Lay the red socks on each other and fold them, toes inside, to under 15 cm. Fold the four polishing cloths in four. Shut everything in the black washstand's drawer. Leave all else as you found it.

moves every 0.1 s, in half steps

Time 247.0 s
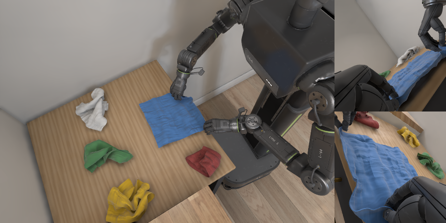C561 R499744399500600500449500414000t514541601i517548605m504545604r489543602l477544592e556698477 L527743356442580513581558502000t514462602i518451606m503455604r489458602l477456592e613705290

R504492506498500499500i499480491
R509482515494500498500
R511474522490500498500t504526483
R513470527488500497500r500499500
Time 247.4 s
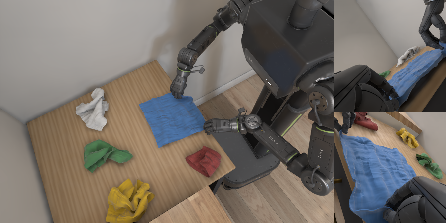C561 R499742400500600498449499414000t513541601i517547605m504545604r489543602l477544592e557696479 L527743356442580513581558502000t514462602i518451606m503455604r489458602l477456592e613705290

R512476529486502497500l500499500
R510488528485504494500
R508498527486506492500e521474524
R508504527487506490500e519476521
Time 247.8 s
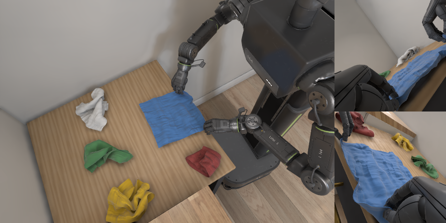C561 R501739404503600491448493415000t513541601i517548605m504545604r489542602l477543592e559690485 L527743356442580513581558502000t514462602i518451606m503455604r489458602l477456592e613705290

R508506527487506490500
R507506529489506491500
R506504522490506494500
hold
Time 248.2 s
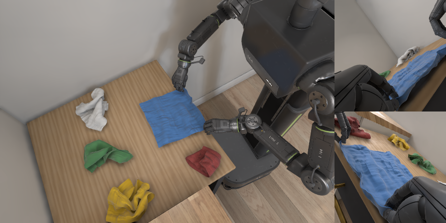C561 R502740409508598483444490418000t513541601i517548605m504545604r489542602l477543592e562687488 L527743356442580513581558502000t514462602i518451606m503455604r489458602l477456592e613705290

hold
hold
hold
R494484498499506497500 L494482498502498496500
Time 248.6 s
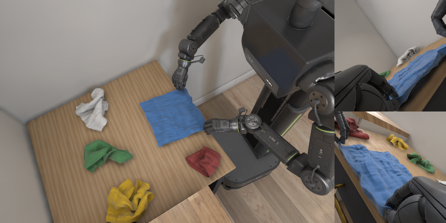C561 R502740410508598481443489418000t513541601i517548605m504545604r489542602l477543592e562686488 L527743356442580513581558502000t514462602i518451606m503455604r489458602l477456592e613705290

R488468497495510496500 L487466495502494490500
R483456495494514493500 L480454492503492486500
R479454493492516492500 L476448490505492483500
R475454492492518492500 L473448491505492483500e463500491
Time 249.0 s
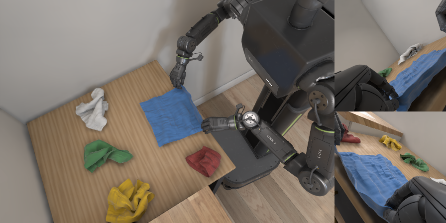C561 R499734409510597478437489423000t513541601i517548605m504545604r489542602l477543592e562686488 L524736355448584512585552507000t514462602i518451606m503455604r489458602l477456592e611705289

R472454490492518492500 L472448490505494483500
R470456490492518492500 L468450489505494483500
R468456489492518492500 L466452488505494483500
R466460488492518492500 L464454487505492483500
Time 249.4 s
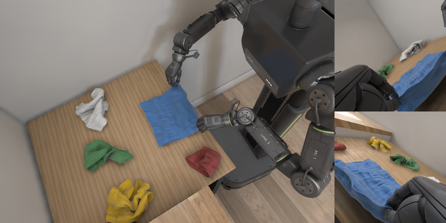C561 R494727407512595473429489430000t514541601i517548605m504545604r489542602l477543592e559688487 L519729353455589513589543511000t514462602i518451606m503455604r489458602l477456592e604705288

R464462487492518492500 L462458487506492481500
R461466488492518492500 L459462485506492481500
R461468488492518492500i499479490 L459464485505492483500
R460472488492518494500 L457468484505492483500
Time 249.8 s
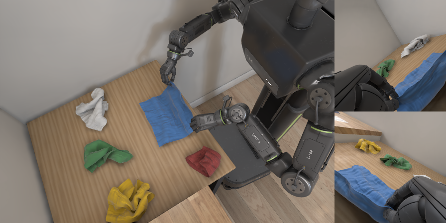C561 R488721405513594467422490438000t514541601i517548605m504545604r489542602l477543592e555690485 L513723351464592514593534517000t514462602i518451606m503456604r489458602l477456592e596705289

R459476485492518494500 L455472484505492483500
R457482484492518494500 L453476483505492483500e438490503
R455484484492516492500 L453480483505494483500
R454488485494516493500 L451484482505492483500
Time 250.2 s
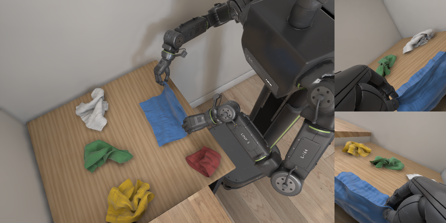C561 R482719403514592463417490445000t514541601i518548605m504545604r489542602l477543592e550693481 L506720349472595515595525521000t514462602i518451606m503456604r489458602l477456592e587704289

R454492485494518493500 L451490482505492483500
R454498485497518492500 L452494480505494483500
R455502484501518492500 L452498480505494483500e447478498
R455506484504518491500 L452504480505494483500e448476496
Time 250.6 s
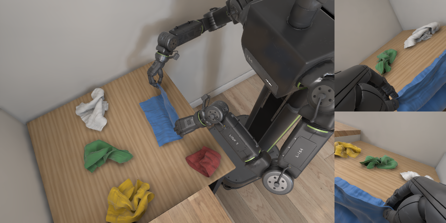C561 R473719400514590460411494454000t514541601i518548605m504545604r489542602l477543592e544696477 L497719346482597517596514525000t514462602i518451606m503456604r489458602l477456592e579702290

R456510482506518492500 L452508480505494483500
R455514484506518492500 L452514480505496483500
R457518484506518492500 L454516481506496485500
R459522485506518492500 L455520484506496485500
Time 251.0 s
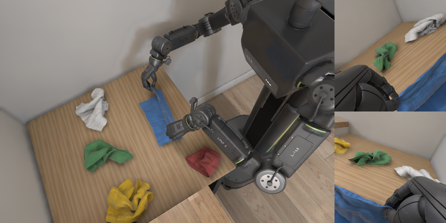C561 R466721398515591461407500463000t514541601i518548605m504545604r489542602l477543592e538698471 L490722343491598519596504528000t514462602i518451606m503456604r489458602l477456592e571699291

R459526483506518492500 L457526484506494485500
R461530484506518492500 L457530484504494484500e461480506
R463534485506518492500 L459534483505494483500e458472496
R464536487506518492500 L461536484505496483500e456464491
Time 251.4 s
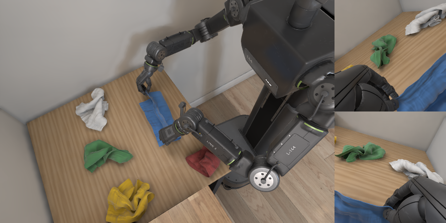C561 R460726396516591462404505471000t514541601i518548605m504545604r489542602l477543592e533700465 L484726341498598522595495530000t514462602i518451606m503456604r489458602l477456592e566697292

R467540486506518492500 L464538483505494483500e457466493
R469542487506518492500 L467540486506494485500e464474503
R472542489506518492500 L471540486506494485500
R482530492 L480530490
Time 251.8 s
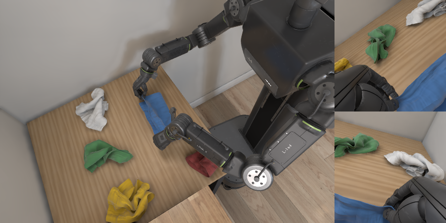C561 R454733394518591463402511482000t514541601i518548605m504545604r489542602l477543592e530702458 L477733338507597525593484533000t514462602i518451606m503456604r489458602l477456592e560692292

L490516494502498494500
hold
hold
hold
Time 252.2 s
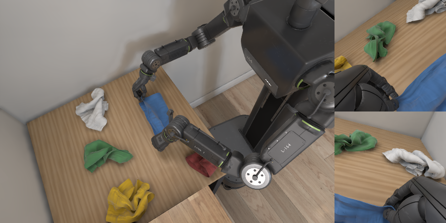C561 R453735393517591463402512484000t514541601i518548605m504545604r489542602l477543592e530703456 L476735338509596526593483534000t514462602i518451606m503456604r489458602l477456592e559692293

hold
R496508498501506498500 L496510498502500496500
R491516496502510494500 L489518495502498490500
R487522495503514493500 L483526493503496486500
R485524494506514492500 L482526492503496486500
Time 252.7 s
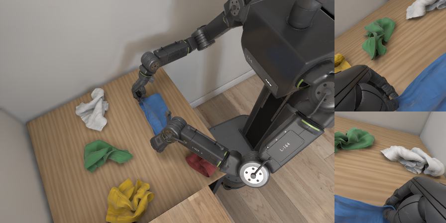C561 R452737393518591463402515488000t514541601i518548605m504545604r489542602l477543592e529703454 L475737338512596527592479534000t514462602i518451606m503456604r489458602l477456592e557692295

R489526495 L486526492504496491500
R493524497 L492526494
R496522498 L497526497
R496520500500502500500 L499524497500500500500
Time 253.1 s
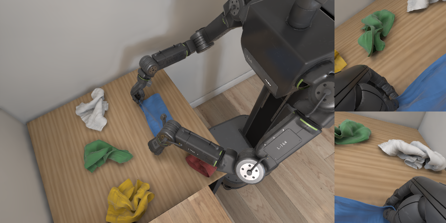C561 R450741392519591464402517492000t514541601i518548605m504545604r489542602l477543592e528704452 L473741337516594529590474535000t514462602i518451606m503456604r489458602l477456592e555692297

R497514501 L501516498
hold
hold
L503500499
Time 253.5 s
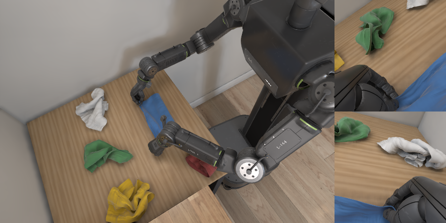C561 R449743393519591464402517493000t514541601i518548605m504545604r489542602l477543592e528704451 L473744337516595528590474535000t514462602i518451606m503456604r489458602l477456592e555692298

R503498499
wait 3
R501498498t504523486i499481491m500493497l500501500 L501498498t501488494i499512495m500502499
Rt501510495i499489496m500498499r500504500l500504500 Lt500496498i499507497m500499500r500497500l499497500
R499496497t500494502i500498499m500503501r500507500l500506500 L499498497t499506501i499501499m500496501r500493500l500496500
R498496499t500488503i501501500m500504501r500507500l500506500 L499498497t498509502i499499499m500495501l500494500
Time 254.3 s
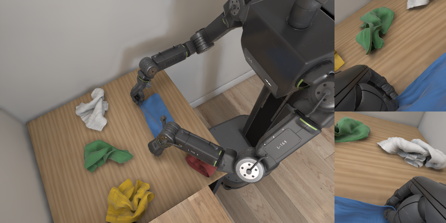C561 R449743392519591464402517493000t513541601i517548606m503545604r489543602l477545592e528704451 L473744336516595528590474535000t514462602i518451606m503455604r489457602l477455592e555692298

R498496499t499484503i500504499m500508501r500507500l500507500 L499496497t499512502i499497500m500494501r500492500l500495500
R498496499t499487503i500502500m500504501r500503500l500504500 L499496497t499509502r500495500l500494500
R498496499t500492501i500505500m500505500r500505500l500506500 L499496497t500506501i500496501m500496501r500495500l500494500
R498494499t500497500i500503500 L500494496m500497500l500495500
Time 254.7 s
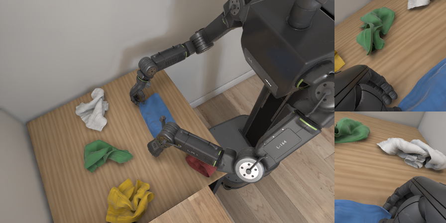C561 R448743392519591464402517493014t512525605i518551605m503552605r489551602l477553592e527704451 L472743336516595528590474535014t512474605i517448605m503448605r489448602l477447592e555692298

R494484500t500498500i500504500m500504500r500505500l500504500 L499484493t500502500i500497500m500497500r500497500l500495500
R489472500t500499500i500502500m500502500r500502500 L496472488m500499500l500498500
R486462503t500498500i500503500m500503500r500503500l500503500 L496462483t500503500i500497500m500497500r500497500l500497500
R485456505502498501500 L498456480500502500500t500502500i500498500m500498500r500498500
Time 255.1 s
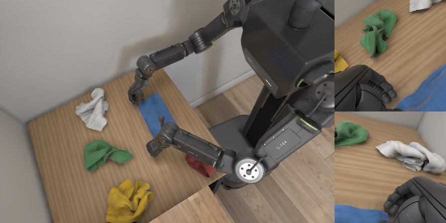C561 R447740392519591464402518493019t512524605i518555605m503555605r489555602l477557592e525703450 L471740334516595528590474535018t513476605i517445605m503445605r489445602l477443592e554691297

R487454510504490506500t500496500i500504500m500504500r500505500l500505500 L509454473498510506500t500505500i500496500m500495500r500495500l500495500
R491454516506480511500t500498500i500502500m500502500r500502500l500502500 L525452467494522510500t500502500i500498500m500498500r500498500l500498500
R493454521509472515500t500494500i500505500m500505500r500505500l500505500 L537452463489530515500t500506500i500494500m500495500r500495500l500494500
R493454523511470515500t500498500i500502500m500502500r500501500l500501500 L544450462489534517500t500502500i500498500m500499500r500499500l500499500
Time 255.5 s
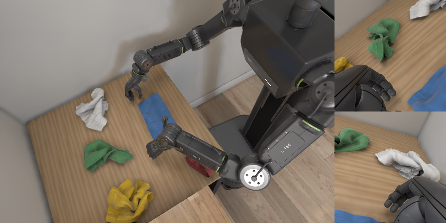C561 R444733395518593468402513485026t512520605i518559605m503559605r489559602l477561592e523700453 L473733330514596524594479528026t512480605i517441606m503441605r489441602l477439592e557689290

R495454524511468515500t500493500i500506500m500506500r500506500l500506500 L546450463489534517500t500507500i500494500m500494500r500494500l500494500e545480434
R495456524510468517500t500498500i500502500m500502500r500502500l500502500 L546452463489534517500t500501500i500499500m500499500r500499500l500499500
R495456524510466517500t500493500i500507500m500506500r500507500l500506500 L545452460489536517500t500506500i500494500m500494500r500493500l500494500
R495456524510466517500t500498500i500501500m500501500r500502500l500501500 L545452460489536517500t500501500i500499500m500499500r500499500l500499500
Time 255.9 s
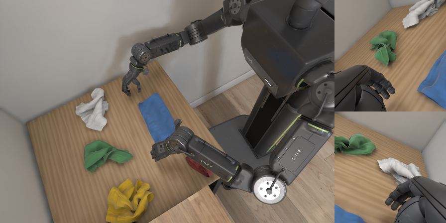C561 R443726399514596477405506469035t512515605i518563605m503563605r489564602l477565592e520696458 L480725323508598516599490510034t512484605i517437606m503437605r489437602l477435592e565686280

R495454524510466517500t500493500i500506500m500506500r501506500l500506500 L545452460489536517500t500507500i500494500m500493500r500493500l500494500
R495456524511470515500i500505500m500506500r501505500l501503500 L543454464491534516500t500506500i500494500m500494500r500494500
R497468518508478512500m500505500l501503500 L532466474494524510500
Rl500503500 L519480484l500497500
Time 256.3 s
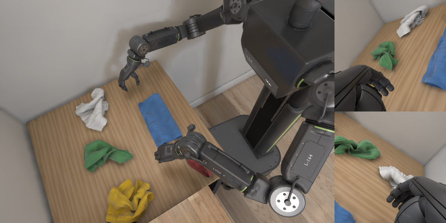C561 R442719403509598484411500453048t512509605i518570605m503570605r490570602l477570592e519692462 L486718318502600509600499492048t512491605i517430606m503430605r489429602l477429592e572682272

hold
R502498501500498500500 L503496497499502502500
R502498501 L503498499
hold
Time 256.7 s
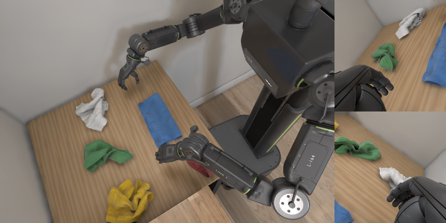C561 R441719403508598485413500451049t512509605i518570605m503570605r490571602l477573592e518692463 L487717317501600508600500490050t512492605i517429606m503430605r489429602l477427592e573681271

hold
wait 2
R514504486501484503500t500498500i500501500m500501500r500501500l500501500
R525510471500468504500i500502500m500502500r500502500l500502500
R536514459502456505500
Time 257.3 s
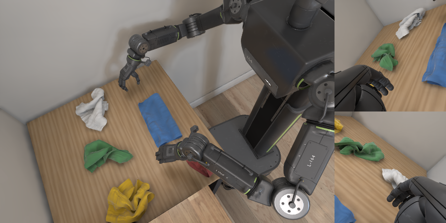C561 R443719402508599486416499446051t512507605i518571605m503571605r490571602l477574592e518692463 L487717317501600508599500490050t512492605i517429606m503430605r489429602l477427592e574681271

R540516456501450507500t501498500i500502500m500502500r500502500
R542516455501448507500
R542516455501448507500t500498500i500502500m500502500r500502500l500501500
R542516455501448507500
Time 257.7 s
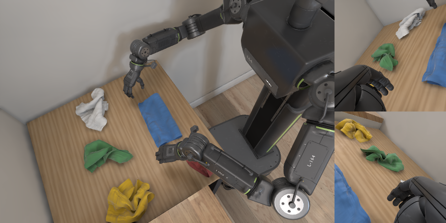C561 R449722395508599489434497425055t513506605i518573605m503573605r490573602l477575592e518692462 L487717317501600508599500490050t512492605i517429606m503430605r489429602l477427592e574681271

R541516454501448507500t500498500i500502500m500502500r500502500l500502499
R541516454502448505500
R542516455502448505500t500498500i500502500m500502500r500502500l500502499
R543516453501448507500
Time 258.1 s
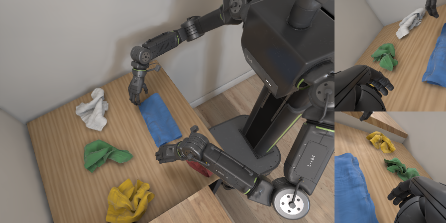C561 R455725387508599493458497409058t513504605i518575605m503575605r490575602l477574592e516692459 L487717317501600508600500490050t512492605i517429606m503430605r489429602l477427592e574681271

R542516455501448507500t500498500i500502500m500502500r500502500l500504499e480494481
R542516455501448507500e476490479
R540516456502448505500e472486480
R536522461500450504500e472486480
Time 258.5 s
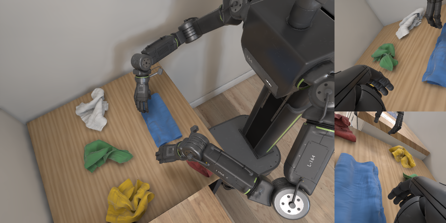C561 R461728380505600496486497401062t513502605i518577605m503577605r490577602l477577591e513691456 L487717317501600508600500490050t512492605i517429606m503430605r489429602l477427592e574681271

R531528467500452504500e475490477
R526532474498454504500e478490476
R523534475498456504500e477490473
R521534476498456504500e479492467
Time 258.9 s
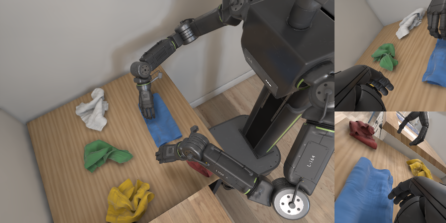C561 R466733375504600497512496401062t513502605i518577605m503577605r490577602l477577591e510690453 L487717316501600508600500490050t512492605i517429606m503430605r489429602l477427592e574681270

R521534476500456506500e477492467
R521534476500456506500e476490464
R523536477500458504500e475488466
R516534483500470504500e481490473
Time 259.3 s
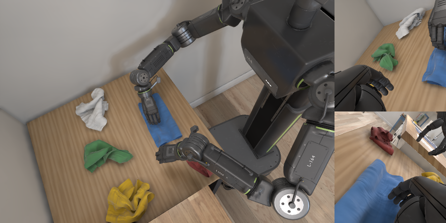C561 R469739371502600497536497407062t513502605i518577605m503577605r490577602l477577591e506688448 L487717316501600508600500490050t512492605i517429606m503430605r489429602l477427592e574681270

R510532491e487492479
R505530498
R504530502500498500500
R502522501
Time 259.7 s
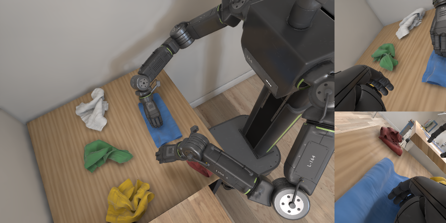C561 R470744370501600498542497409062t513502605i518577605m503577605r490577602l477577591e505688446 L487717316501600508599500490050t512492605i517429606m503430605r489429602l477427592e574681271

hold
hold
hold
R501506503t500501500
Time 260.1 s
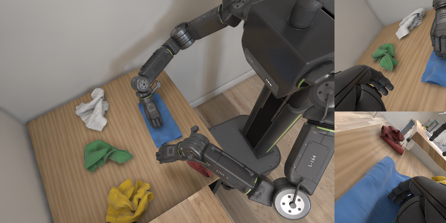C561 R470745370501600498543498410063t513501605i518577605m503577605r490577602l477577591e505688445 L487717316501600508599500490050t512492605i517429606m503430605r489429602l477427592e574681271

hold
Rt500502500i500498500m500498500r500498500l500499500
Rt500505500i500497500r500494500l500495501
Rt500517500i500491500m500495500
Rt501527498i499486500m500492500r500495500l499497500
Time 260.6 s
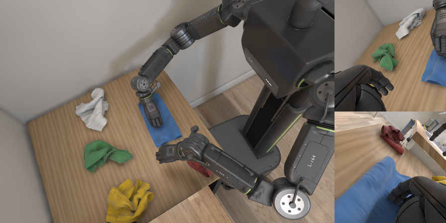C561 R469745370501600498542498409055t513505605i518571605m503574605r490572602l478570593e505688445 L487717317501600508599500490050t512492605i517429606m503430605r489429602l477427592e574681271

Rt501529496i499486499m500492499r500496500l499500499
Ri500489499m500491499r500494500l499497499
Rt501512497i500492498m500492499r500491500l499495499
Rt500499500i500497499m500496500r500495500l499498499
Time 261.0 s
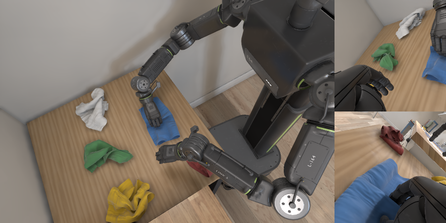C561 R470745370501600498543497410019t514530601i517559604m503563604r490564602l477565593e505688445 L487717316501600508600500490050t512492605i517429606m503430605r489429602l477427592e574681271

Rt499487503i500504501m500502501r500501500l500503499
Rt499480503i500510501m500507501r500507500l500507499
Rt499480503i500511501m500507501l500506499
Rt500482502i501510501m500506501
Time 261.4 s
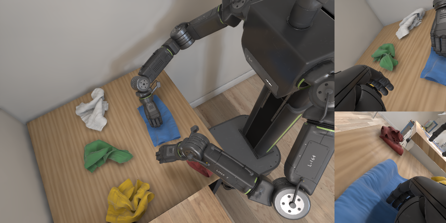C561 R470745370501600497543497410040t512516604i517568605m503569605r490570602l477571592e505688445 L487717316501600508600500490050t512492605i517429606m503430605r489429602l477427592e574681271

Rt500484501m500504501
Rt500486500i500501500m500501500
Rt500494500i500498500m500498500r500498500l500498500
Rt501505500i500499500m500499500r500496500l500496500
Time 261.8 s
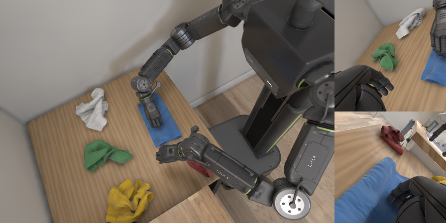C561 R470745370501600498543498410051t512507604i518570605m503570605r490569602l477571592e505688445 L487717316501600508600500490050t512492605i517429606m503430605r489429602l477427592e574681271

Rt501519499i500494500m500496500
Rt502530494i499488499m500493499
Rt503537489i499484497m500491498
Rt503528490i500485497m500490498r500495500l500495500
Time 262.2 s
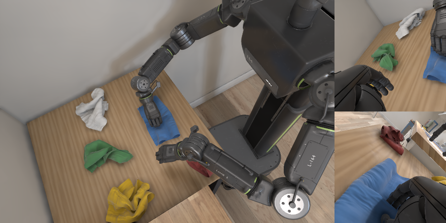C561 R470745370501600498543497410011t514538598i517559604m503563604r490566602l477568591e505688445 L487717317501600508599500490050t512492605i517429606m503430605r489429602l477427592e574681271

Rt501508498i500491498m500493499r500492500l500492500
Rt499493505i500498501m500496501r500491500l500491500
Rt499490506i500500501m500498501r500493500l500494500
Rt499489505i500502501m500500501r500498500l500498500
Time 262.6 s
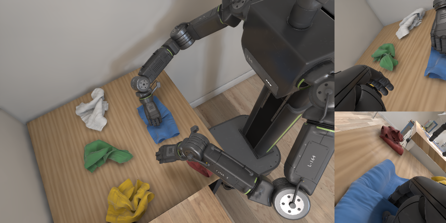C561 R470745370501600497543497410008t514536601i517555604m503558604r490557602l476559592e505688445 L487717316501600508600500490050t512492605i517429606m503430605r489429602l477427592e574681271

Rt499485504i500505501m500503501r500503500l500504500
Rt499482503i500508501m500505501r500507500l500507500
Rt499483502i500508501m500506501
Rt499483502i501508501m500505501
